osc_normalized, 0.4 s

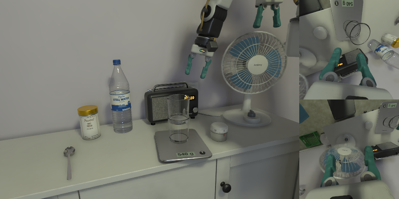R 338 47 415, 0 0 -100, 0 100 0, 72. L 371 303 265, 14 24 -96, 48 83 28, 38. Camera -238 641 360, 93 -25 -26, -28 -96 -5

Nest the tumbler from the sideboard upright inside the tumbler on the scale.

[0.000, 0.002, 0.000, 0.000, 0.000, 0.000, -1.00, 0.003, -0.006, 0.007, 0.000, 0.000, 0.000, -0.06]
